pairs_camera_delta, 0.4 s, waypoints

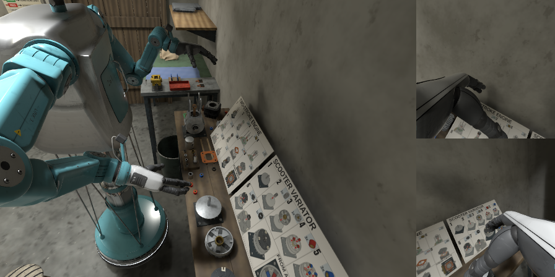R -107 115 664, 54 5 84, 75 44 -50, 96, tips 15 -12 123, 21 106 124, 4 106 125. L -14 -321 907, 59 78 -22, -72 38 -58, 96, tips 15 12 123, 21 -106 124, 4 -106 125. Base. Camera 836, 6 -75 -66

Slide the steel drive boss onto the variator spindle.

R: position x=+1 y=+0 z=+0 | L: position x=+1 y=+0 z=+0 | base forward=+35 left=+43 turn_left=-10.9
